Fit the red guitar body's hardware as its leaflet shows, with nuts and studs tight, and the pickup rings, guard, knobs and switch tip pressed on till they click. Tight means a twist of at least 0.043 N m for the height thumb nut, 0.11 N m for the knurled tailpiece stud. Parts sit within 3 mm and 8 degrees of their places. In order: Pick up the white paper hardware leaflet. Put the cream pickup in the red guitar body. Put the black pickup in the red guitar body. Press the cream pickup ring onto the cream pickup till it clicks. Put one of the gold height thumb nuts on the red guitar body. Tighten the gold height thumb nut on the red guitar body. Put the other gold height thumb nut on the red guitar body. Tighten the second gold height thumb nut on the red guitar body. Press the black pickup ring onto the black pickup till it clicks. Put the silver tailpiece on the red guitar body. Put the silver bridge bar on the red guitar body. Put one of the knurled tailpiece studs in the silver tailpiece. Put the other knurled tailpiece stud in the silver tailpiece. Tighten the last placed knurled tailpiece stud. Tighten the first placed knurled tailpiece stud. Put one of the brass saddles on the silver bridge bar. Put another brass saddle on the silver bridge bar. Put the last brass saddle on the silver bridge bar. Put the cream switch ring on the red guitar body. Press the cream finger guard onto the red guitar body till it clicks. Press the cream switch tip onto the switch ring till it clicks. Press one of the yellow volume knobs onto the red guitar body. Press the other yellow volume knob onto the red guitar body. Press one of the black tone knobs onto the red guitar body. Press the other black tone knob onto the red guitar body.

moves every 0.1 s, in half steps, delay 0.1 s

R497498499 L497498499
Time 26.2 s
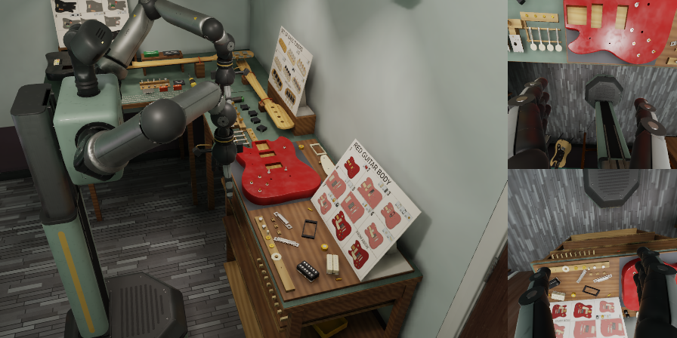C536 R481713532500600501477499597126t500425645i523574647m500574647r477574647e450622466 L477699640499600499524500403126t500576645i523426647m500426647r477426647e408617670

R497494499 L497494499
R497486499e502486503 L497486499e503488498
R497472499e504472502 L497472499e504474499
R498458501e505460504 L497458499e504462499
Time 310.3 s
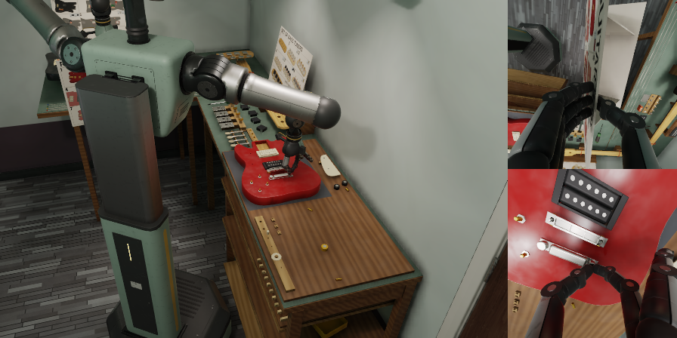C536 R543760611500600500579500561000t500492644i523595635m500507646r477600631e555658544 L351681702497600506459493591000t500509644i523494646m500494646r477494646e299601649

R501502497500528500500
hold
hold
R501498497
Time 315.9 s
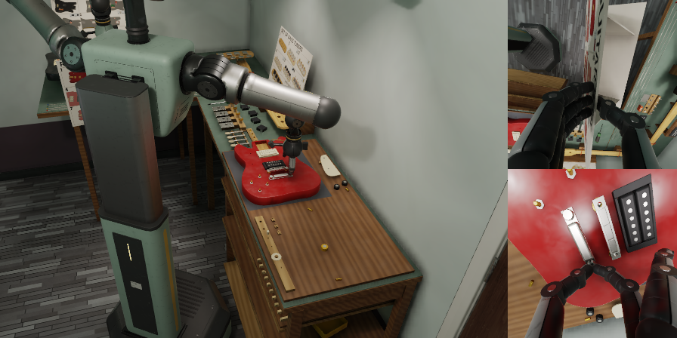C536 R543760611500600500514500599000t500492644i523595635m500507646r477600631e555658545 L351681702497600506459493591000t500509644i523494646m500494646r477494646e299601649

R499504496500622500500
R499502496501622502500
R501502497501610502500
R501504497500570500500
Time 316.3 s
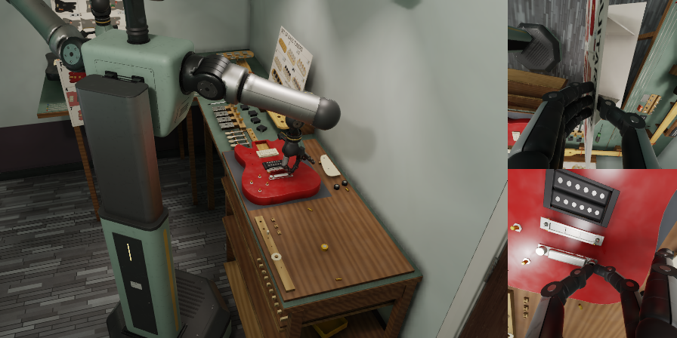C536 R543760610500600500579500561000t500492644i523595635m500507646r477600631e555659544 L351681702497600506459493591000t500509644i523494646m500494646r477494646e299601649

hold
R499502498502506499500
hold
hold
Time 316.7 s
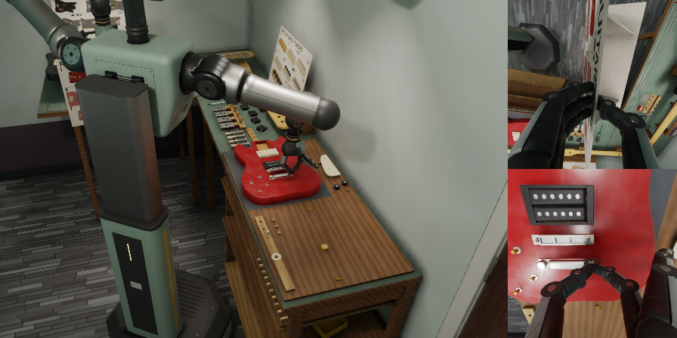C536 R543760610500600500594500534000t500492644i523595635m500507646r477600631e555659544 L350681702497600506459493591000t500509644i523494646m500494646r477494646e299601649

R499498498
R499492498500492500500
R500490500500452500500
R500492500499408498500
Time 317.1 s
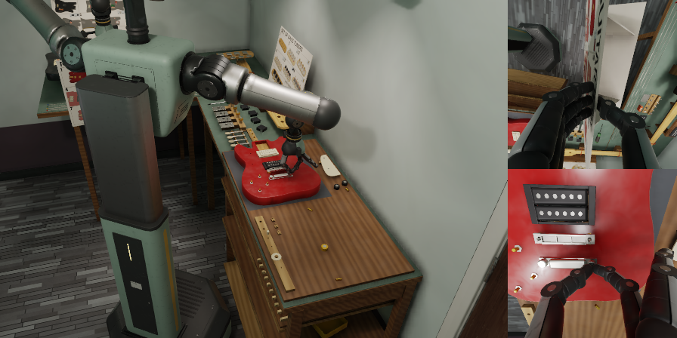C536 R543759610500600500593500536000t500492644i523595635m500507646r477600631e555659544 L351681702497600506459493591000t500509644i523494646m500494646r477494646e299601649

R499496498499388498500
R496498498500382500500
R496500498500382500500
R499500498500380500500
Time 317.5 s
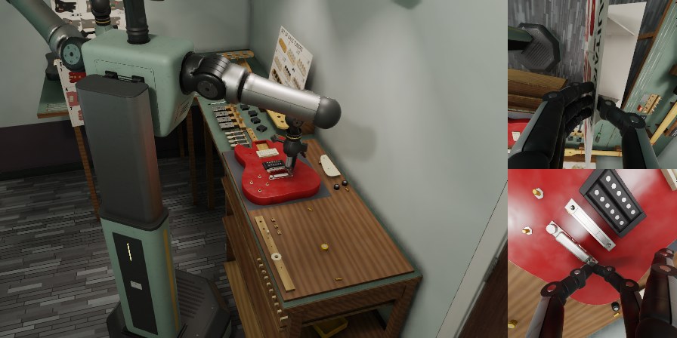C536 R543758611500600500531500595000t500492644i523595635m500507646r477600631e555658544 L351681702497600506459493591000t500509644i523494646m500494646r477494646e299601649

R499498498499382498500
R499498498499382498500
R496500498499382498500
R498500497500382500500
